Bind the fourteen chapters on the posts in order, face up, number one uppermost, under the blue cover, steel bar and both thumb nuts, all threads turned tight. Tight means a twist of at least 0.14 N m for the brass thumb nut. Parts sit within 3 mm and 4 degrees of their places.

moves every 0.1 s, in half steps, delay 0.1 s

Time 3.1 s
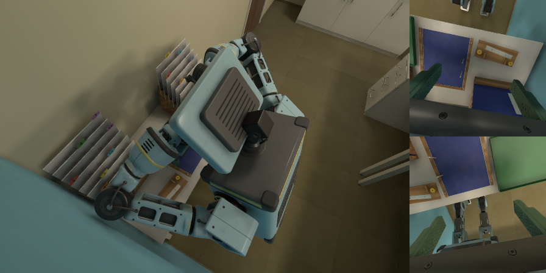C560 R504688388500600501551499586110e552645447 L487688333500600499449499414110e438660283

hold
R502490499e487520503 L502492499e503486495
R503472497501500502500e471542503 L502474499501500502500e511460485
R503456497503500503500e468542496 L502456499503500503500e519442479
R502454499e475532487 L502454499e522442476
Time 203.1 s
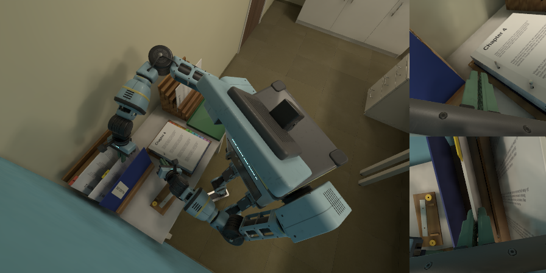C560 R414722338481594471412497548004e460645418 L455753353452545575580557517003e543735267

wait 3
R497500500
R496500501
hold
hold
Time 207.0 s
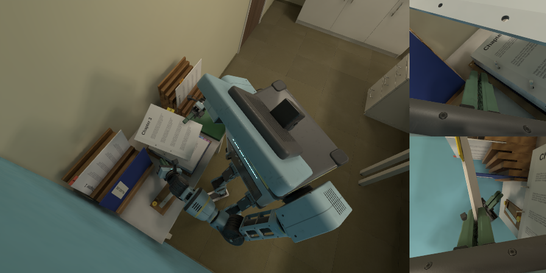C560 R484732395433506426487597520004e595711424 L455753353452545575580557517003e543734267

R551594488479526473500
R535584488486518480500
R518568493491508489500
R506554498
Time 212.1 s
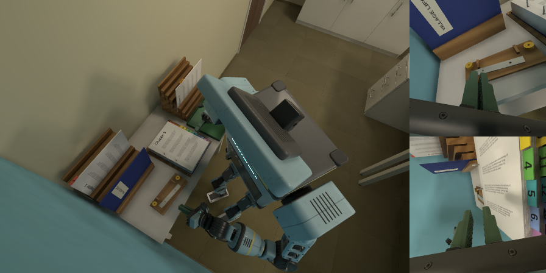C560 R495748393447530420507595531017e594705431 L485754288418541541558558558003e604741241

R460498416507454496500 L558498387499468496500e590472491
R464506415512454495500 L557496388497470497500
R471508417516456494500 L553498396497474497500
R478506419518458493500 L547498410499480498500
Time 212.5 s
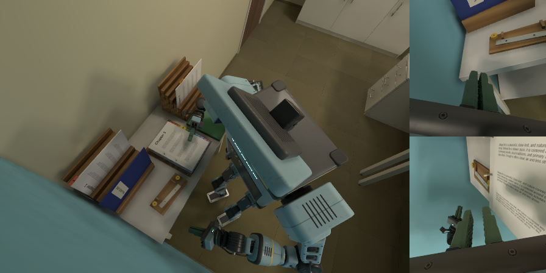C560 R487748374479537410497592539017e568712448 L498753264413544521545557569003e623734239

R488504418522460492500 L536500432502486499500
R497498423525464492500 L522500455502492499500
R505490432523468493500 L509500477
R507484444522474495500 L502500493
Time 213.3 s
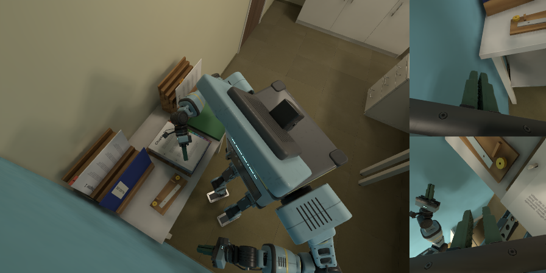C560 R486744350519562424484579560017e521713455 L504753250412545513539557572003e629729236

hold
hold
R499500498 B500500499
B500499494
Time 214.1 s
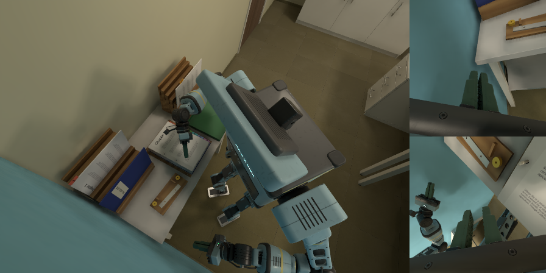C560 R486744357513561422489579560017e529713459 L497753257413545520545557569003e620729233

B503488445
B503487438
B504485432
B504484428
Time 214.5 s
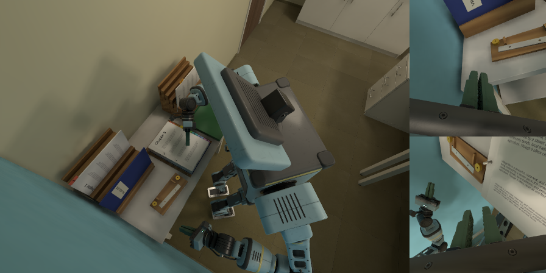C560 R489744376498561421500579561017e549713469 L480753276418545535557557560003e597729230

B504483425
B504483423
B504483423
L502500499 B504483424
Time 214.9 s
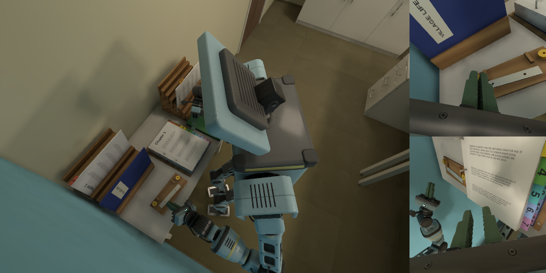C560 R496744400480561424515579560017e577713476 L465753305428545554569557545003e567729232

B504483426
B504484430
B504486436
B504488443
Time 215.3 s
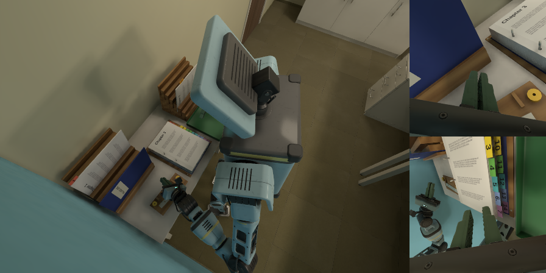C560 R508744420464561430527579555017e603713476 L457753333442545568577557529003e541729240

B503490451
B502491460
B502493470
B501496480
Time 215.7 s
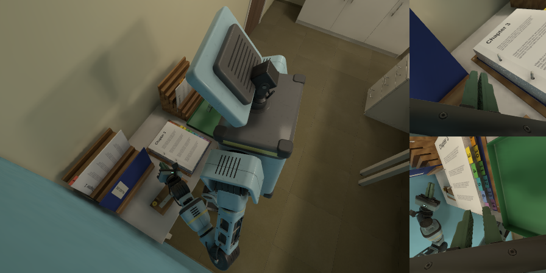C560 R517744430455561435534579551017e618713474 L455753350451545575580557519003e527729247

B501498491
hold
hold
hold
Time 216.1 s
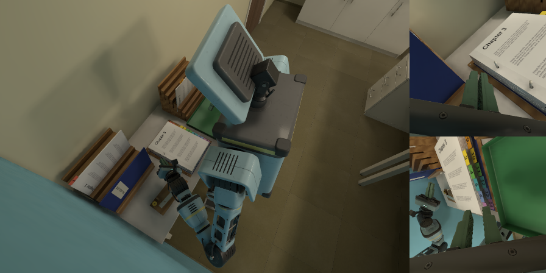C560 R518744431454561436535579551017e620713473 L455753352452545575581557518003e525729248

hold
R495488510503496500500
R486476520505492503500
R476468534511484507500
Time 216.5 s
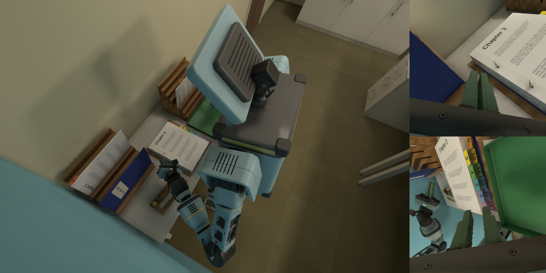C560 R517741433456562436532578553017e618712476 L455753352452545575580557518003e525729248

R467464541516474507500
R461462547522468510500
R461460549525464510500
R464460547526462509500
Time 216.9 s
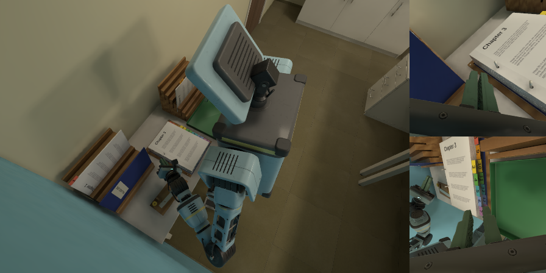C560 R510734442464568436516572568017e607709484 L455753352452545575581557518003e525729248

R465458546528464511500
R467458544528464511500
R468458543529464509500
R471456543528464508500
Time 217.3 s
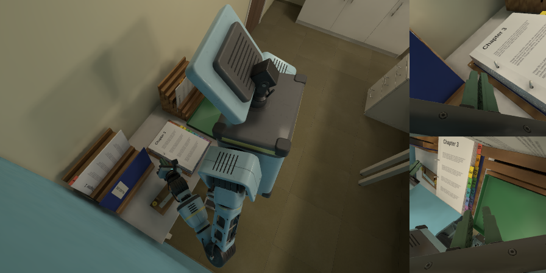C560 R502724453477581445487553584017e587704493 L455753352452545575581557518003e525729248

R474456543528464508500
R475456545529462507500
R477456546529464507500e441458517
R479456547528464505500e456442519
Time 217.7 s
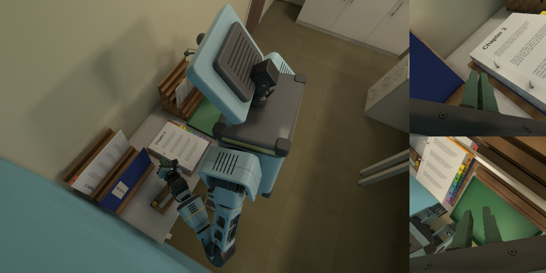C560 R496714463487590459460533586017e572698496 L455753352452545575581557518003e525729248

R485458550528464505500e466438519
R489458554529464507500e476438515
R493460556528462505500e483442514
R500456558528462505500e489440512
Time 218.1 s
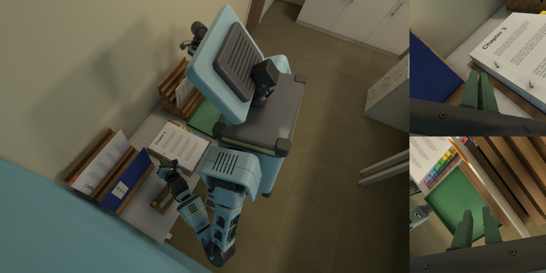C560 R494705475493597476436514576017e567684499 L455753352452545575580557518003e525729248

R504460560528464502500e498444510
R508460559527466501500e505446509
R511470556523466499500e509452508
R511488546517472498500e515466505
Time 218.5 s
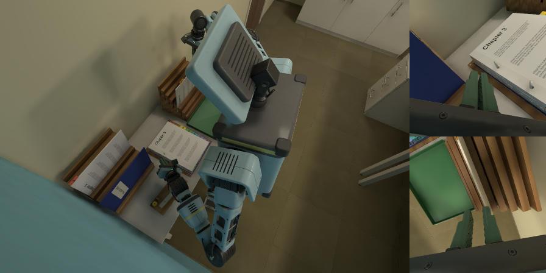C560 R496697488497600494418500557017e567673501 L455753352452545575581556518003e525729248

R509502535513482500500e515478503
R505518522510490499500e515492503
R503530510506494500500
R501520504
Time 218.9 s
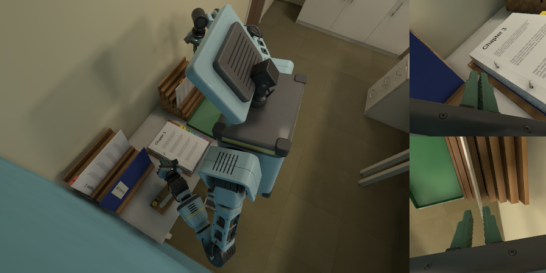C560 R497700493498600501413497549017e571671502 L455753352452545575581556518003e525729248

hold
hold
hold
hold
R496512493499500498497
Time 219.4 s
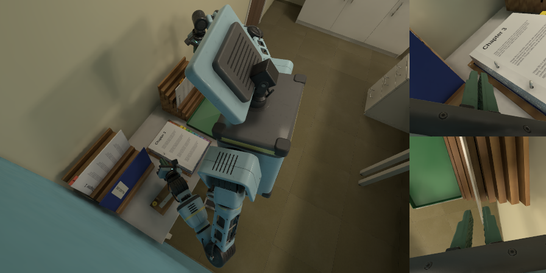C560 R497701493497600502413497548017e571671502 L455753352452545575581557518003e525729248

R491526484
R486540478
R485546476
R488546476
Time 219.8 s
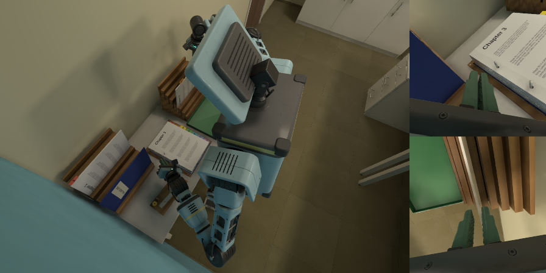C560 R495709489498600501413498548014e569674502 L455753352452545575581557518003e525729248

R492540481
R494542484499498498500
R493542485
R494538487
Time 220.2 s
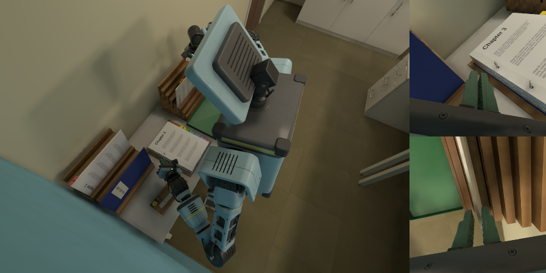C560 R493718485499600501412498548014e567677501 L455753352452545575581557518003e525729248

R497532490
R498518494
hold
hold
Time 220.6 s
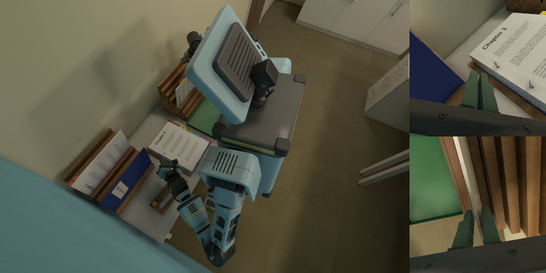C560 R492722484498600501412498548014e567679501 L455753352452545575581557518003e525729248

R500500500499500498486
hold
hold
hold
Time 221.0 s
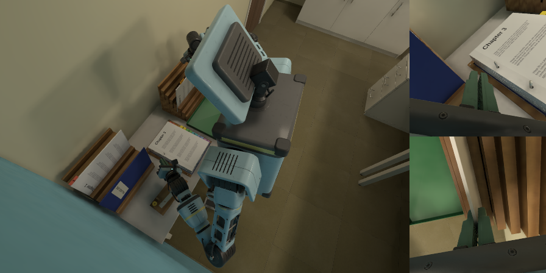C560 R492722484499600500412499548004e567679501 L455753352452545575581557518003e525729248

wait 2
R500484500
R502470499
R502458499501500502500
R500452500
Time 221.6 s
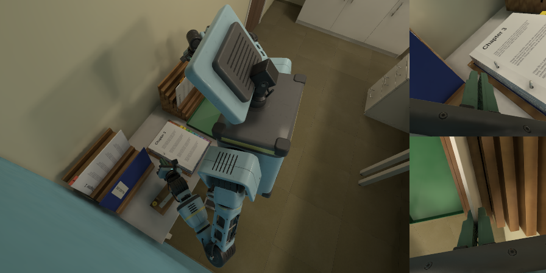C560 R492718484499600500412499548004e566677501 L455753352452545575581557518003e525729248

R500442500
R500436497
R499444496498502501500e492476499
R497458487496504501500e493472501
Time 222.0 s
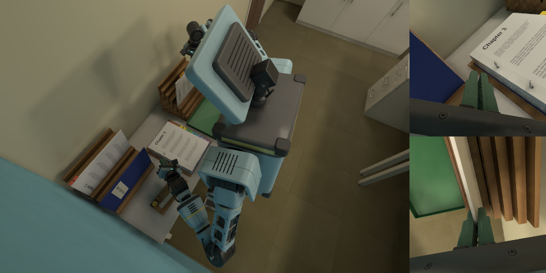C560 R492706483499600501412498548004e564673501 L455753352452545575581557518003e525729248

R491478468491510502500e492478499
R483500443487516503500e486498499
R477516417481522506500e480512496
R474532399474526504500e475524492
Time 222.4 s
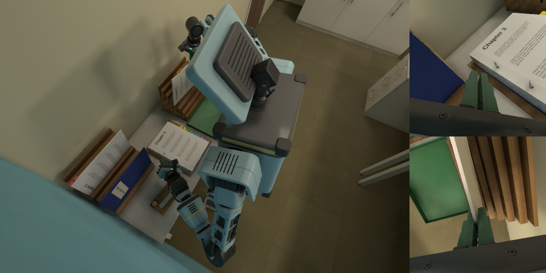C560 R490703474496600494417500556004e561672500 L455753352452545575581557518003e525729248

R469534390471530503500
R468536385469532500500
R469534384465532496500
R473528392465532493500
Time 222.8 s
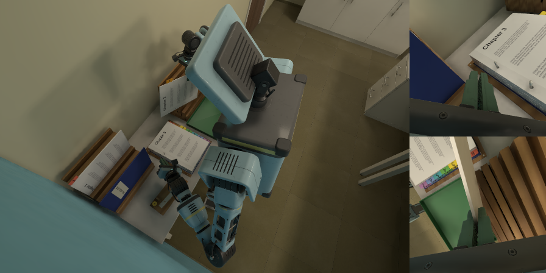C560 R483711450491596473433514573004e553679497 L455753352452545575581557518003e525729248

R475528397464532492500
R479528405464530492500
R483528412462528490500
R487528417461526491500
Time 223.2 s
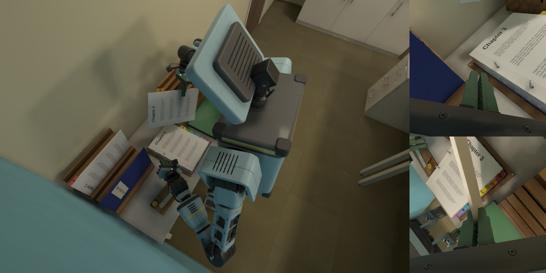C560 R478717428488586451453538579004e548689493 L455753352452545575581557518003e525729248

R492530426461526491500
R495532430460526490500
R499532438460526490500
R503532442459524493500
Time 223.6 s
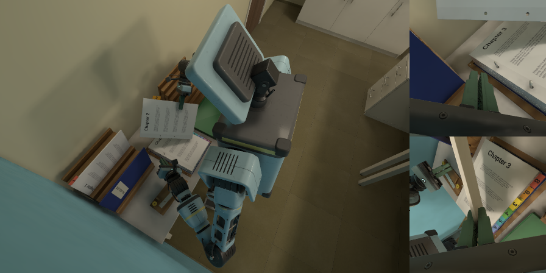C560 R476724411482570430472564571004e550700490 L455753352452545575581557518003e525729248

R508534448459524493500
R513536454461524491500
R520536459461524491500
R527538464459522493500
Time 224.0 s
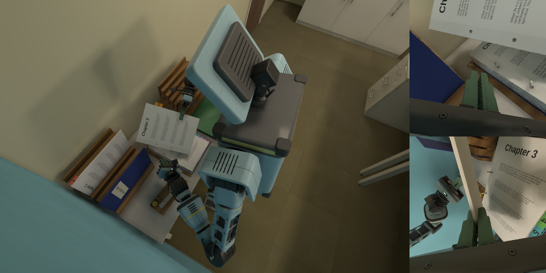C560 R478732400471548417489584552004e560712486 L455753352452545575581557518003e525729248

R535542470459522493500
R541544478459522493500
R548550485462520493500
R548554491466516495500
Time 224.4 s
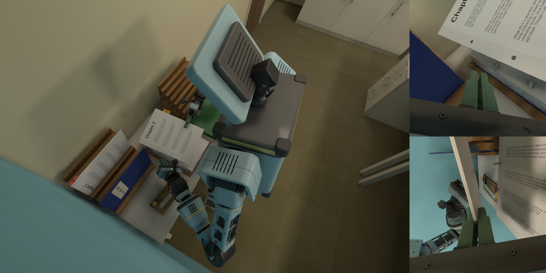C560 R486741394458523412501597524004e578724479 L455753352452545575581557518003e525729248

R536558496476510497500
R523556496485506497500
R511548498
R503534500
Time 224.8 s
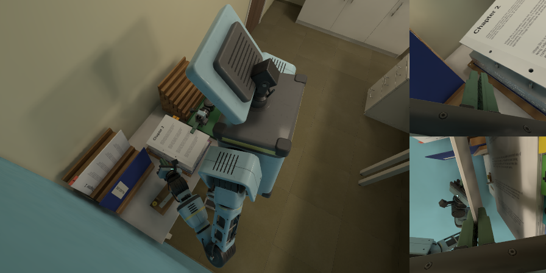C560 R493754393452510413505599509004e588731469 L455753352452545575581557518003e525729248

R499518498
hold
hold
hold
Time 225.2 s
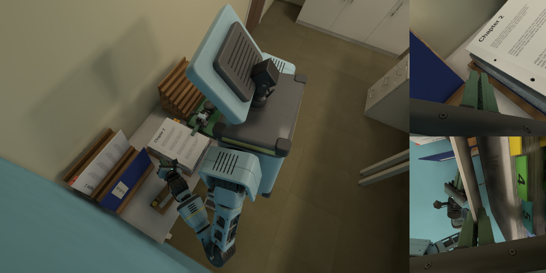C560 R493757393452510413505599509004e588732468 L455753352452545575581557518003e525729248

R498500501
R497502503
R497506503
R498512501
R499514498e499502498
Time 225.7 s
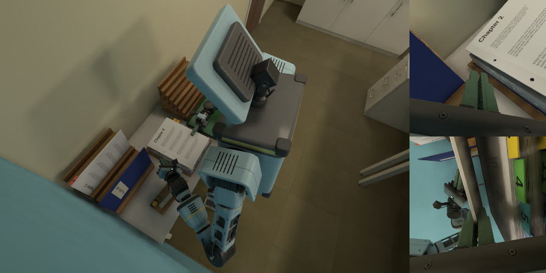C560 R492758393453510412505600508004e588733467 L455753352452545575581557518003e525729248

R499514498
R500510500
hold
hold
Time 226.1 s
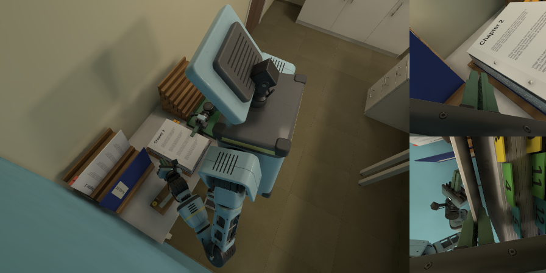C560 R492761393453510413505599509004e587733467 L455753352452545575581557518003e525729248

R500502500503500500500
R500506500506500498513
R500504500506500498500
R500502500
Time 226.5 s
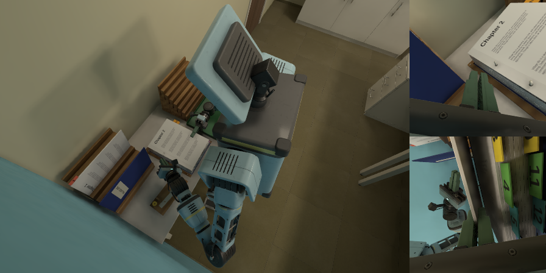C560 R492761393453514413507599512016e587732469 L455753352452545575581557518003e525729248

hold
R500500500
hold
hold
R507504515503500497500
